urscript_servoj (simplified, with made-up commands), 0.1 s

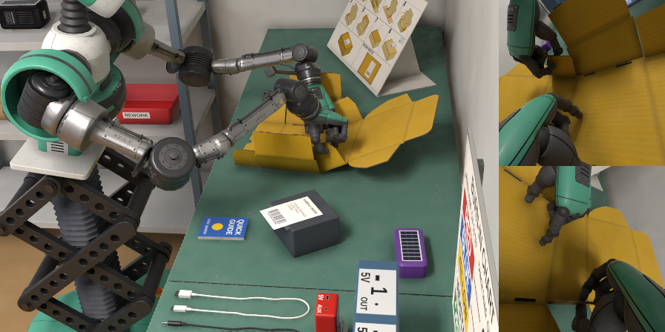R joints 69 11 -55 73 41 -70 -10, 637 16 59, 16 -21 -97, 62 78 -7, 0, tips 17 36 107, 19 53 107, 7 45 63, -10 42 56, -22 42 51. L joints 50 28 -25 77 69 -82 -52, 585 173 17, -1 -2 -100, -35 94 -1, 54, tips 16 1 125, 17 -91 126, 6 -45 63, -10 -41 57, -21 -41 52. Torso joints 201. Base. Camera 708 -1508 982, -15 84 -53, 99 13 -8
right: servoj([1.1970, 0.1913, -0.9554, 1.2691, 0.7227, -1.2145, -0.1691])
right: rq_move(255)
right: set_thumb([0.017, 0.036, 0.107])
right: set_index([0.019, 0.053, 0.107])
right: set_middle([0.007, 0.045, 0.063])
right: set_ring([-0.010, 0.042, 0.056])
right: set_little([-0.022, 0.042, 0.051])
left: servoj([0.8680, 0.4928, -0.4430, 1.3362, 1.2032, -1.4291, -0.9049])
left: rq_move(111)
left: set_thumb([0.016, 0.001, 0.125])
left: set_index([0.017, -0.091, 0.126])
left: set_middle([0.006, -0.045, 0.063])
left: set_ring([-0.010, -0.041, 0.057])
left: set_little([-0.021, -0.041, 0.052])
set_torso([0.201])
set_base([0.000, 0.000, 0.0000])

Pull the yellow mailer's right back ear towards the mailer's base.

right: servoj([1.1635, 0.2288, -0.9727, 1.4014, 0.6653, -1.2426, -0.0979])
right: rq_move(254)
right: set_thumb([0.022, 0.055, 0.093])
right: set_index([0.023, 0.037, 0.097])
right: set_ring([-0.010, 0.043, 0.056])
left: servoj([0.8572, 0.4883, -0.4480, 1.3112, 1.1940, -1.4109, -0.9217])
left: rq_move(152)
left: set_thumb([0.015, -0.012, 0.126])
left: set_index([0.015, -0.082, 0.127])
left: set_ring([-0.011, -0.042, 0.056])
left: set_little([-0.021, -0.041, 0.051])
set_base([0.000, 0.000, 0.0002])
